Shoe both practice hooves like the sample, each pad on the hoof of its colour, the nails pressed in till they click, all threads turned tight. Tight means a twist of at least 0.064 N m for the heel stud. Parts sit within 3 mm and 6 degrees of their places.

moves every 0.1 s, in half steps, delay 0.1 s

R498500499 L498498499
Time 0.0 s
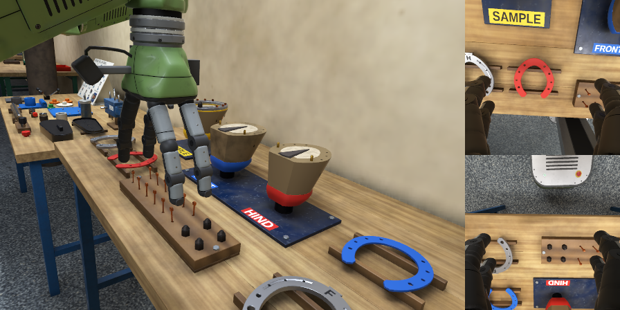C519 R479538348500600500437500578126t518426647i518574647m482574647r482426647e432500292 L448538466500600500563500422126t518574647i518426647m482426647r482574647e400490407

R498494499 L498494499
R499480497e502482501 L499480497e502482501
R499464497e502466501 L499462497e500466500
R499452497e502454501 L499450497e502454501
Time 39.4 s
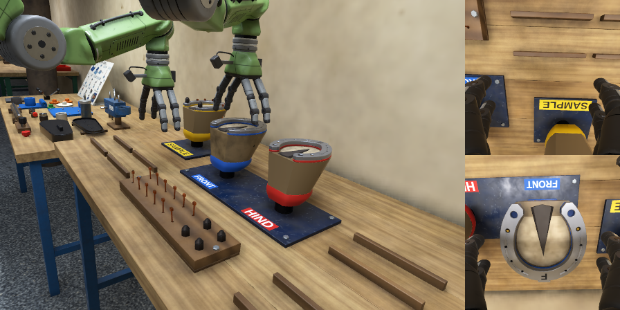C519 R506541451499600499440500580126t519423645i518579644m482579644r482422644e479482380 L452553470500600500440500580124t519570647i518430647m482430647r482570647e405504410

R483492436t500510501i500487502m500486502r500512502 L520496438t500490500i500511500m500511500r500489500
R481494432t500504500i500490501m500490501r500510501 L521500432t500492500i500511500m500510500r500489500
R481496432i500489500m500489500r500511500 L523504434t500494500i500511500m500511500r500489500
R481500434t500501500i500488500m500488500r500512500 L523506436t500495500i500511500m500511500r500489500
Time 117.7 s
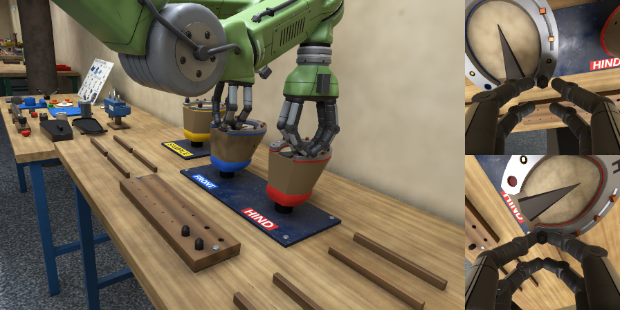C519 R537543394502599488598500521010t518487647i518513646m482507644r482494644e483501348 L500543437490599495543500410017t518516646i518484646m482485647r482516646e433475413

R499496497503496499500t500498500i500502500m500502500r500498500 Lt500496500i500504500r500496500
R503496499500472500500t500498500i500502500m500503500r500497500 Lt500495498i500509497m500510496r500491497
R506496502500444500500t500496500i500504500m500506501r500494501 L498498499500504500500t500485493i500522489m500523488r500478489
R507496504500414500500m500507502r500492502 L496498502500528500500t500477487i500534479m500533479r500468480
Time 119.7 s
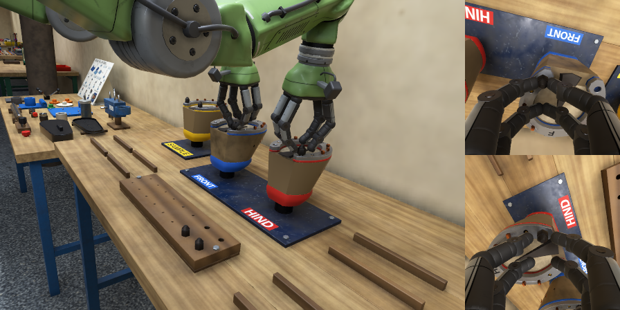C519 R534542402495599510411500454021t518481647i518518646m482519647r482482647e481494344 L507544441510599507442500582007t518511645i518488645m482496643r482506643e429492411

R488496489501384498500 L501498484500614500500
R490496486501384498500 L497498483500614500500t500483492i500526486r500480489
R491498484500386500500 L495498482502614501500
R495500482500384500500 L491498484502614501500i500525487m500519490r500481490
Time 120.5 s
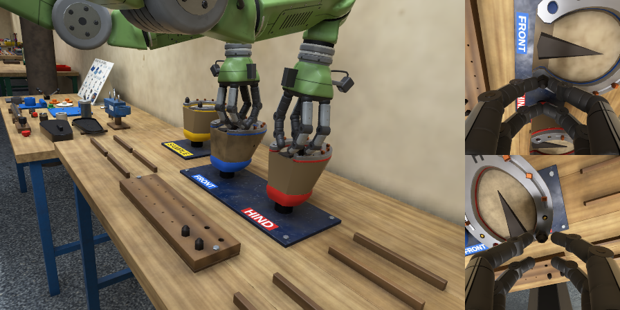C519 R532542396490599494555500416021t518481647i518518646m482519647r482482647e482483346 L506544435506599490587499550007t519512645i518489646m482496643r482506644e431494413

L483498496500606500500r500484491
R498498499 L489498498500568500500
L494498498500526500500
hold
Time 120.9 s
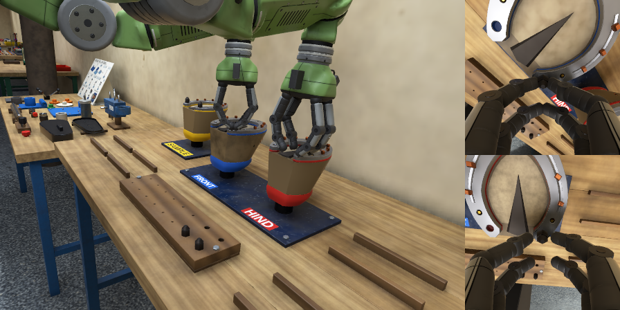C519 R533543395492599493571500429021t518481647i518518646m482519647r482482647e482483346 L503544434499599489600500490007t518512646i518489646m482496643r482506644e432494413

L498498499
Rt500503500i500498500m500497500r500503500 Lt500489495i500516492m500512494r500488494
R498500499t500505500i500496500m500495500r500505500 L498498499500500500500t500496499i500506498m500504498r500496498
R498502499497500501500t500505500r500505500 L498496499t500501500i500499500m500499500r500501500
Rt500504500i500496500m500495500r500504500 Lt500501500i500499500m500499500r500501500e509514504
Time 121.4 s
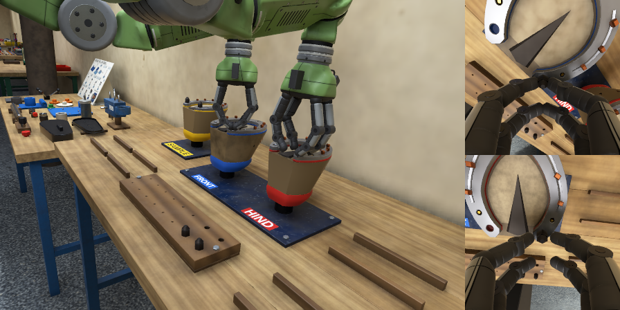C519 R533543395492599492571500429016t518485647i518516646m482516647r482485647e482483346 L503544434499599489600500490009t518513646i518488646m482495644r482507644e433494413

R498500499t500503499i500496499m500496499r500505499 L500498500500496500500t500502500i500499500m500498500r500501500
Rt500511495i500485494m500484493r500516493e502498501 L503496499500472500500t500502500i500499500m500498500r500502500e505508503
R497498498501506498500t500518491i500475487m500475487r500526486 L506494499500444500500t500504500i500497500m500497500r500503500
R494498501500528500500t500519491i500475487m500477488r500523487 L509496501500416500500t500502500i500497499
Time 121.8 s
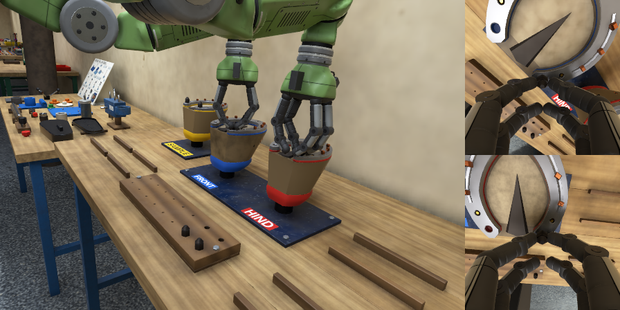C519 R533543395492599491570500429009t518488646i518512646m482507644r482494644e482483346 L504543434501599489600500504014t518515646i518485646m482493644r482509644e433496413

R494498506500556500500m500481490r500519490 L511496502500396500500m500498500
R493498510501584498500t500517492i500477489m500482491 L510498507500388500500i500499500m500494501r500504501
R494498513501604498500t500516492i500478489m500484491r500517491 L511498509500386500500t500501500i500499501m500492502r500506502
R497498512500614500500t500515493i500479490m500485492r500515492 L507498512500386500500t500502500i500499501m500492502r500506502
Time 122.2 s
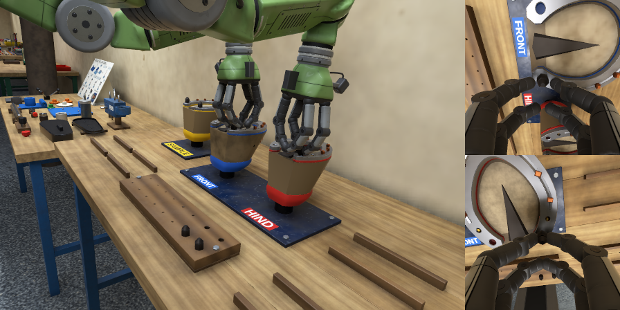C519 R532543397489599496531500405007t518489646i518512645m482506643r482495644e482487346 L507543435508599492571500571018t518517646i518483646m482488644r482513645e431494413

R501498513500616500500t500514494i500480491m500486493r500514493 L504498512500386500500
R503498514500616500500t501513494i500482491m500487493r500513493 L503498514500386500500i500499500m500497501r500503500
R507498512500614500500i500482492m500488494r500512494 L500498514500386500500r500502501
R508498510500614500500t501512495i500483493m500489495r500511495e496520495 L496498514501386498500
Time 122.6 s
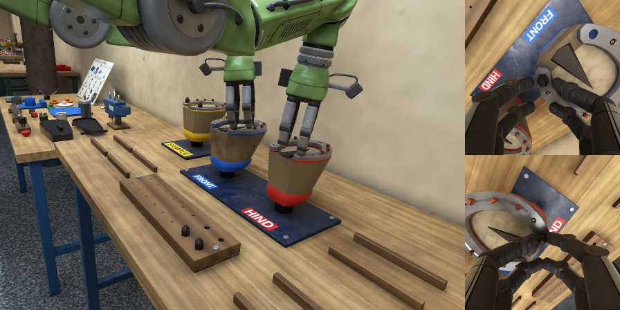C519 R532543401490599505450499414008t518488646i518512646m482506643r482495644e482493345 L508543439511599500495500600021t518519646i518482646m482482646r482518646e430492412

R512498508499616497500t500511495i500484493m500490495e497506498 L491498513501386498500e502498497
R514498504499616497500i500485493r500510495 L488500511500386500500
R513498502500614500500t500510496i500486494m500492496r500509496 L489500509500386500500
R513498499500614500500t500509496i500487494r500508496 L486502507500386500500
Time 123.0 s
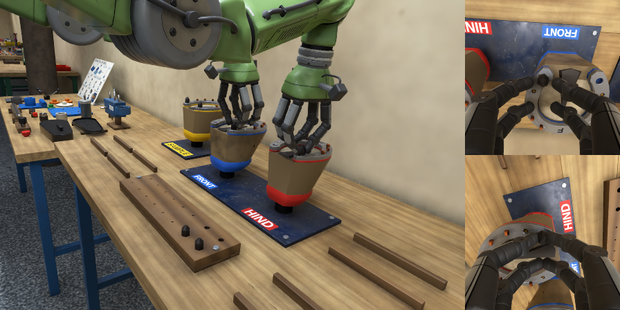C519 R535543402498599511402500479008t518488646i518512646m482506644r482495644e481496344 L506543442507599509423500564022t518519646i518481646m482482646r482519647e430491411

R513498494500616500500i500487495m500493497 L485500504500394500500
R513498492500616500500i500488495r500507497 L487500501500430500500
R511498491498614499500m500494497
R508498488498614499500t500508497r500506497
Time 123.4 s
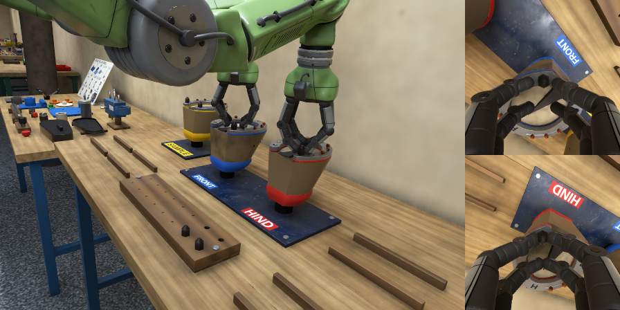C519 R538543402506599509419500559008t518488646i518513646m482506644r482495644e480499344 L504543443500599511400500507022t518519646i518481646m482482646r482519647e431488411

R507498486501616498500i500488495
R504498483501616498500m500494498
R499498483500616500500t500507497i500489496m500495498r500505498
R497498483500614500500i500490496
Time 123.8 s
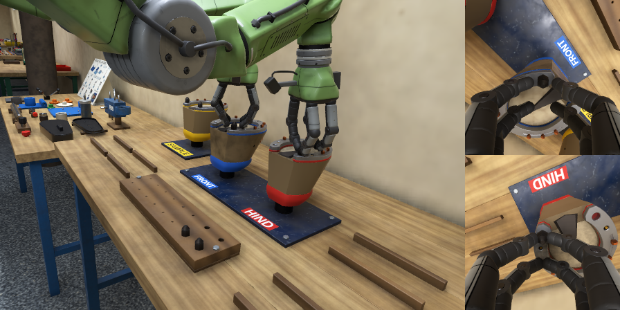C519 R540543399511599501490500600008t518488646i518513646m482507644r482494644e480501345 L504543443501599511400500507022t518519646i518481646m482482646r482519647e431488411

R494500484500614500500t501506497m500496498r500504498
R491500484500616500500i500491497m500497499 L498498499
R489498488500614500500t500506498r500503499
R487498491500614500500t500508497i500489495m500494497r500506497
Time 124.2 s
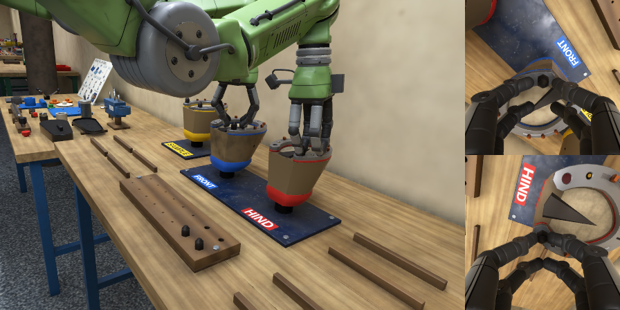C519 R539543395508599492567500574009t519488646i518513646m482507644r482494644e482502347 L504543443501599511400500507022t518519646i518481646m482482646r482519647e431488411

R486498493500608500500t500509496i500487494m500492496r500508496
R489498495500568500500t500509496i500488495m500493497r500507497
R495498497i500489496m500494498r500506498
R498498499500504500500i500489495m500494497r500507497
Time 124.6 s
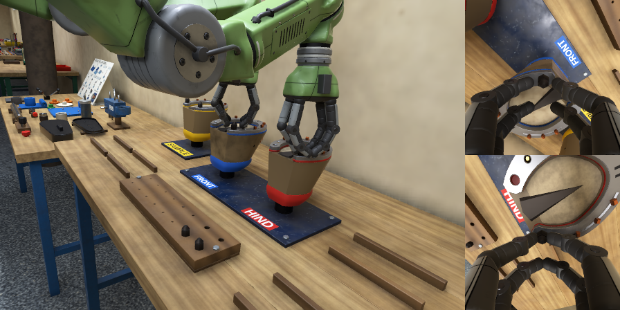C519 R537543394503599489598500522008t518488646i518512646m482506644r482494644e483502348 L504543443501599511400500507022t518519646i518481646m482482646r482519647e431488411

hold
hold
Rt500506498i500492497m500496498r500504498 L498502499t500498500i500502500m500502500r500496499
Rt500502499i500497499m500498499r500501499 Lt500496500i500505500m500504500r500494499
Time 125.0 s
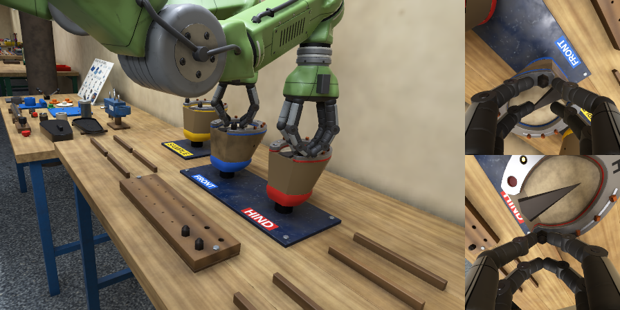C519 R537543394502599489598500521008t518488646i518512646m482507644r482494644e483502348 L504543443501599511400500507021t518519646i518481646m482482646r482519647e431488411

R498496499t500499500i500501500m500501500r500499500 L497502501m500504500
R498496499500496500500t500499500m500501500r500499500 Lt500496500i500505500m500504500r500496500
R501496498500472500500t500499500i500502500m500502500r500498500 Lt500500501i500501500m500501500r500499500
R504494501500444500500t500498500i500502500m500502500r500498500 L498498499501504498500t500493498i500511496m500511496r500490496
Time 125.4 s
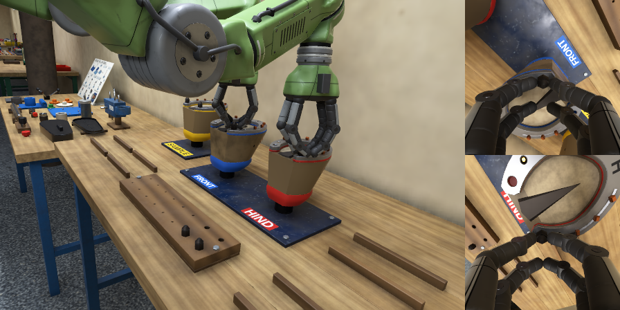C519 R537543394503599489597500524012t518486647i518514646m482508644r482493644e483502348 L504544443501599511400500507012t518514646i518486646m482486646r482513646e431488411

R507494504500416500500t500495500i500505500m500506501r500493501 L502498497501526498500t500483492i500524488m500524488r500476488
R509496508500396500500t500496500m500508502r500491502 L505498496500554500500t500474485i500536477m500535478r500465478
R508498510500388500500m500508502r500492502 L509498494500582500500t500476486i500534478m500528482r500472482
R507498512500386500500r500494502 L510498492500602500500t500478489i500533481m500525485r500475485
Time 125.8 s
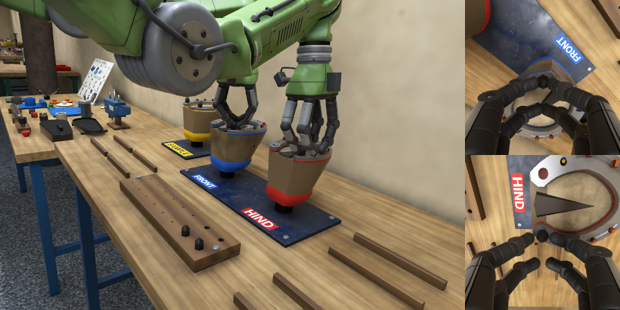C519 R539542396509599493563500578021t518482647i518518646m482514645r482486646e481501347 L505544443504599511406500533007t518511645i518489645m482495643r482504643e430490411

R504498512500386500500m500503501r500497501 L511498488500610500500t500479489i500531482
R501498513500386500500r500498500 L507498486500612500500m500524486r500476486
R497498512500386500500i500500501 L503498485500612500500i500530483m500523486r500477486
R494498513500386500500m500501500 L501498484500612500500t500480490m500523487r500478487
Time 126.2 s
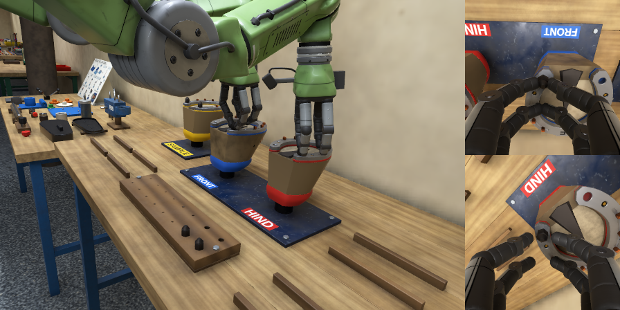C519 R540542399511599501485501599022t518481647i518519646m482518646r482482647e480501345 L508544440510599505458500591007t518512645i518489645m482495643r482504643e429493411

R491496513502386501500 L498498484500612500500i500529484m500522487
R488498511502386501500 L494498484500612500500t500481491i500528485m500522488r500479488
R484498509500386500500 L493498486501612498500m500521488
R484500506501386498500 L490498486501604498500t500482491i500527485r500480488
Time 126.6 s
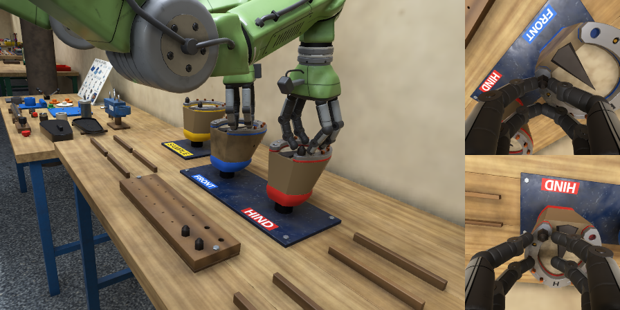C519 R538542402506599509417500555022t518481647i518519647m482519646r482481646e480499344 L508544437511599496537500593007t518512646i518489645m482494643r482505643e430494412

R482500502500386500500 L491498492500566500500i500526486m500520489r500481489
R484500499500392500500 L495498497500526500500t500483492i500525487m500518490r500482490
R489500498500432500500 L498498499i500524488m500518491r500483491
R494500498500474500500 Lt500484493m500517491
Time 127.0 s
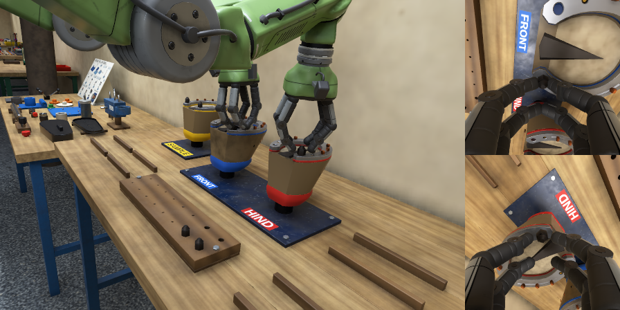C519 R535543402498599511402500481022t518481647i518519647m482519646r482481646e481497344 L507544435509599492570500571007t518512646i518489645m482494643r482505643e430495413

Li500523488
Lt500485493i500523489m500516492r500484492
Rt500503500i500496500m500498500r500502500 Lt500482491i500526486m500520489r500480489
R500500500501500498500t500505500i500494500m500495500r500505500 Lt500472483i500539473m500533477r500468477
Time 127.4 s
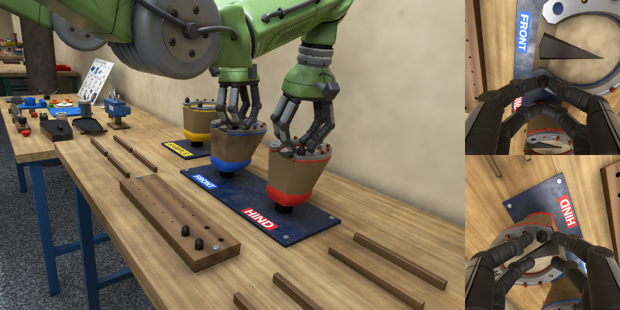C519 R535543402497599511403500476021t518482647i518518647m482519646r482482646e481496344 L507544435509599492570500571007t518512646i518489646m482494643r482505643e430495413

R498502499t500505500i500494500 L497498501501502503500t500468479i500544467m500537471r500463471
Rt500504500m500495500r500505500 L497498498501518503500t500467479i500545466m500538470r500463470
Rt500504498i500493497m500495498r500505498 L495498497500538500500t500468479
Rt500513494i500480491m500482492r500518492 L493498496500552500500r500463470
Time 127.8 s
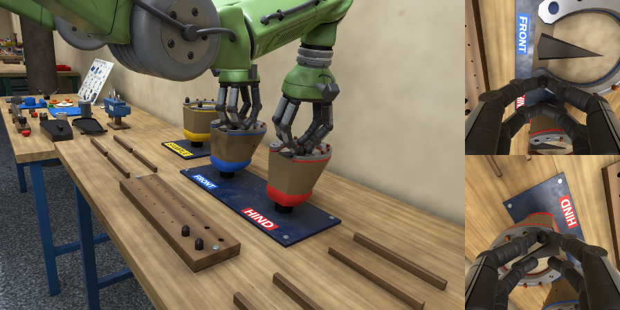C519 R535543402498599511403500476011t518487647i518514647m482513646r482487646e481497344 L506544435506599491579500561006t518511645i518489645m482495643r482504643e431494413

R500500500500504500500t500520489i500469482m500473484r500527484 L491498496500558500500
R502498501500528500500t500520490m500477487r500523487 L491498496500556500500
R507498500500556500500i500471484m500481489r500519489 L491498499500550500500
R510498499500582500500m500481490r500519490 L491498499500544500500
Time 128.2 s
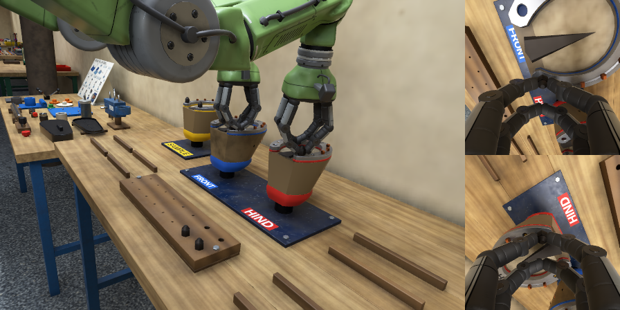C519 R536543403500599511400500496007t518489645i518512646m482505642r482495642e481498344 L505544434502599489597501526006t519511645i518489645m482495643r482504643e432494413

R512498496500602500500e497506501 L493498500500538500500
R512498493501610498500 L496498499500526500500
R511498491501612498500i500472485r500518490 L496498499500516500500
R509498489500614500500t500518492i500473486m500482491r500517491 Le502512501
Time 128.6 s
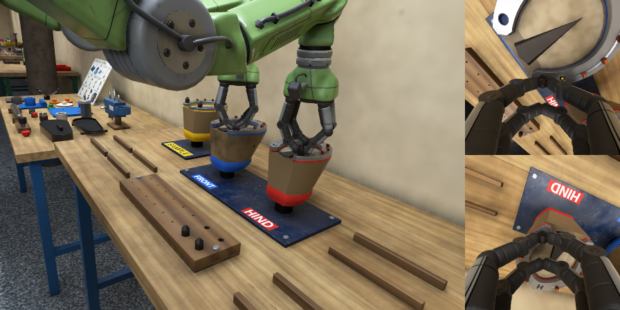C519 R539543401508599509425500567007t518489645i518512646m482505643r482495643e480500344 L504544434500599488600501506006t520511645i518489646m482495643r482504643e433494414

R506498487500612500500t500517492i500474486m500483491
R503498485500612500500i500474487m500484492r500516492
R501498484500612500500t501515493i500476489m500486493r500514493
R498498484500612500500t501514494i500478490m500488494r500513494
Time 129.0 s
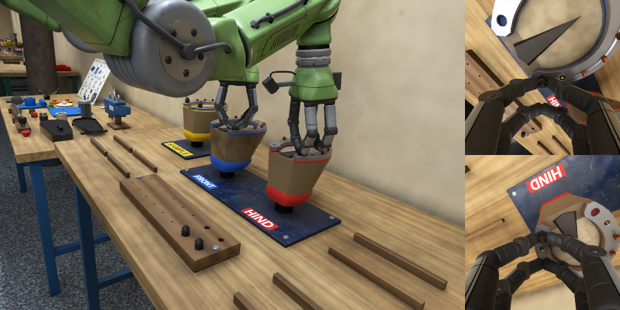C519 R540543398512599500498500600007t518489646i518512646m482505643r482495643e480501345 L504544434500599488600501506006t520511645i518489646m482495643r482504643e433495414

R496498485500606500500t500513495i500479491m500489495r500511495
R494498491500568500500t500512494i500481491m500491495r500510495
Rt500510495i500483492m500492496r500508496
R498498499t500509496i500486494m500495498r500505498
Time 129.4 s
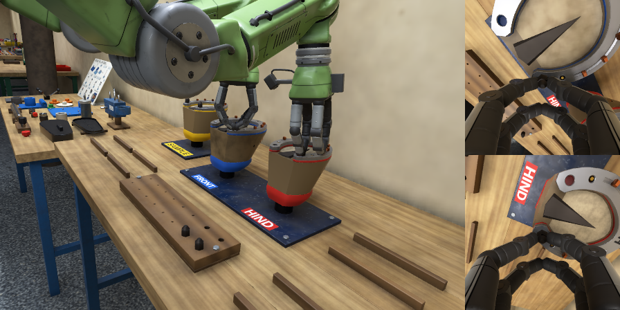C519 R540543396510599495547500588008t518488646i518512647m482506643r482494643e481502346 L504544434500599488600501506006t520511645i518489646m482495643r482504643e433495414

Rt500508497i500487495m500496499r500504499 Lt498469480i501545465
Rt500512495i500482492m500491496r500510496
Rt500523487i500467480m500476485r500524485 Li501545465
R498500499502502501500t500533478i500455465m500463471r500536471 Li501545465
R497500498502518501500t500533478i500455464r500536471 Li502545465
R496498495500534500500t500533478i500454464m500463471r500536471 Li502545465
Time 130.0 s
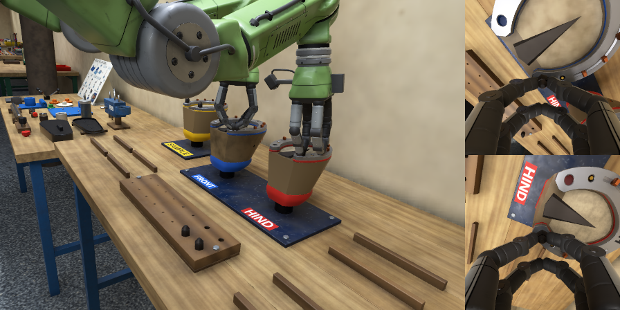C519 R540544396510599495548500588006t518489646i518511646m482505643r482496643e481502346 L504544434500599488600501506006t520511645i518489646m482495643r482504643e433495414

R494498494500548500500r500536472 Li502545465
R494498494500556500500 Li502545465
R493498496500556500500 Li502545465
R493498496500550500500 Li502545465
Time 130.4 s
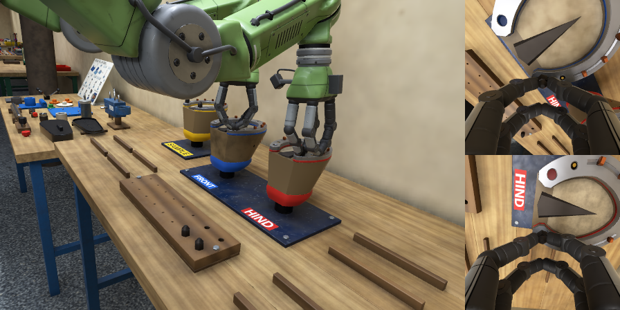C519 R539544395507599492576500565006t518489645i518511646m482505643r482496643e482502347 L504544434500599488600501506006t520511645i518489646m482495643r482504643e433495414

R493498496500544500500 Li502545465
R495498497500540500500 Li502545465
R497498498500528500500 Li502545465
R497498498500516500500 Li502545465
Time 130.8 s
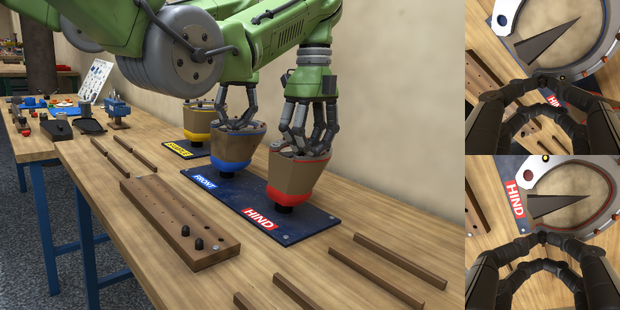C519 R537544394504599490592500539006t517489645i518511646m482505643r482496643e482502348 L504544434500599488600501506006t520511645i518489646m482495643r482504643e433495414

Li502545465
Li503545464
Li503545464
Li503545464
Rt501526485i500463476m500471480r500529480 Lt498476486i502537476m500530479r500470479
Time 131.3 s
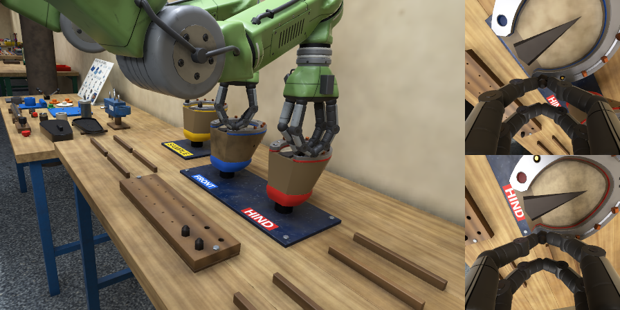C519 R537544394504599490594500535007t517489646i518511646m482505643r482495643e482502348 L504544434500599488600501506007t519512645i518488646m482495643r482504643e433495414

Rt501509496i500486494m500489495r500511495 Lt499491496i501514494m500511494r500489494
Rt500499500i500500501m500500501r500500501 Lt500501500i500500501m500500501r500500501
Rt500499500i500501500m500501500r500499500 Lt500501500i500499500m500499500r500501500
R498498499t500499499i500501499m500501499r500499499 L497498501t500501500i500499500m500499500r500501500
R498496499t500499499i500502499m500501499r500499499 Lt500501499i500498499m500499499r500501499
Rt500496500i500505500m500505500r500495500 L498496499t500503499i500497499m500497499r500503499
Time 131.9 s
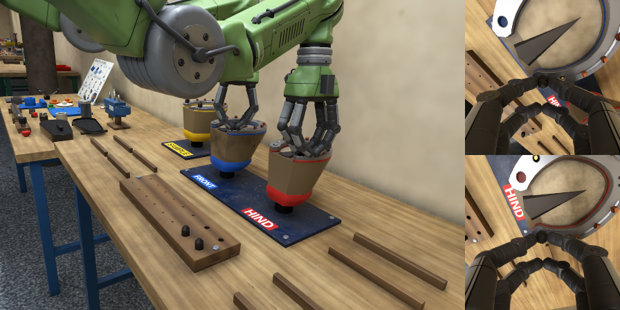C519 R538543394504599490594500535012t517486646i518514646m482507643r482493643e483502348 L504544434500599489600501505012t520514646i518486646m482492644r482507644e433495414

Rt501495501i500505500m500508502r500492502 Lt500504500i500496500
R497492498t501495501m500509503r500491503 L498492499t500502500i500498500m500498500r500502500
R498480496500490500500t501498500i500502500m500507502r500493502 L496482495t500501501i500498501m500495502r500506502
R499470490502474501500t501500500r500495501e499476494 L494472487500496500500t499501501m500493503r500508503e502496501
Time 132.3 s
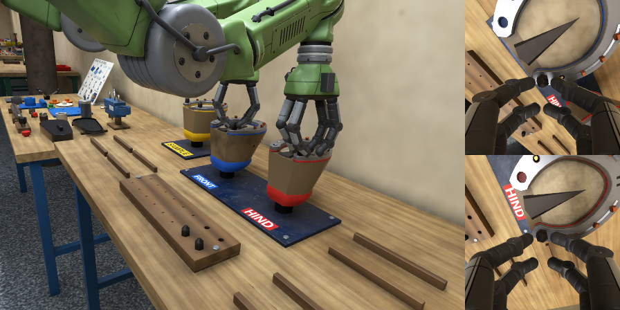C519 R538541394504599490593500538022t518481646i518518646m482516646r482484646e483501348 L504542434500599489600501505018t520517645i518483646m482489644r482510644e433494414

R502466465503446502500 L488472453500470500500m500493502r500508502
R504470440503422502500m500502501r500498501 L484476424501442498500i500499500m500495501
R501490423503410502500 L479496406500428500500t500501500m500497501r500503501
R500508421502406504500 L478510403500424500500
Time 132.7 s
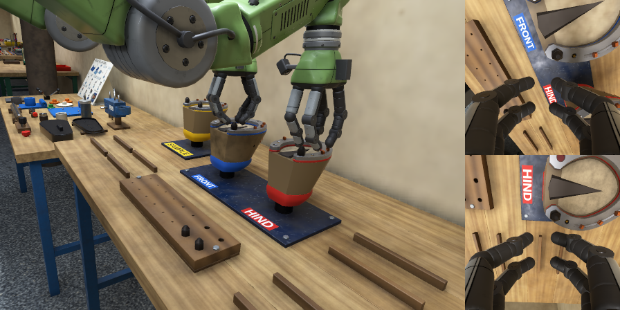C519 R539536384506600495563500578022t519481646i518519646m482519647r482481647e478499340 L501538421504599490592500539021t519518646i518482647m482482646r482518646e426495407

R500526425501406506500 L478526408500424500500
R500534432501406506500 L480534415498424499500
R499542437499406504500 L480542419497424501500
R495548439498406506500 L477546422497424501500
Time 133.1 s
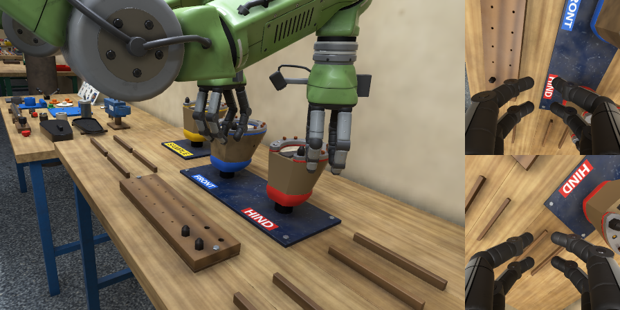C519 R539543369504600500499500600022t519481646i518519646m482519647r482481647e472501330 L497545402509599494557500582021t519519646i518481646m482481647r482519647e416498400

R492552447497408505500 L476550424498424499500
R491550456498414503500 L476552424498424499500
R490542472499440502500 L475554426498426499500
R494530487499468502500 L473560429498426499500
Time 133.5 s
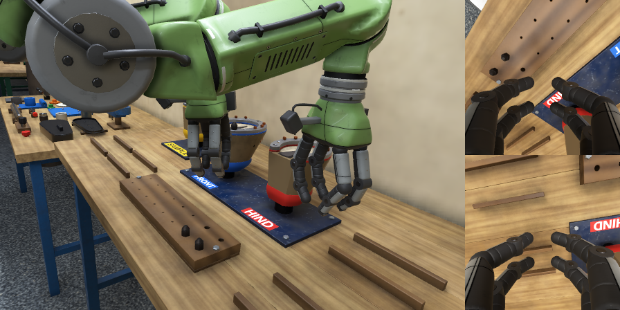C519 R537554360500600501444500583022t519481646i518519646m482519647r482481647e468502326 L493556386511599500506500600021t519519646i518481646m482481647r482519647e410500397

R496516495 L475566437498424499500
L475570447498424499500
L482558469498430499500
L488542489498440499500
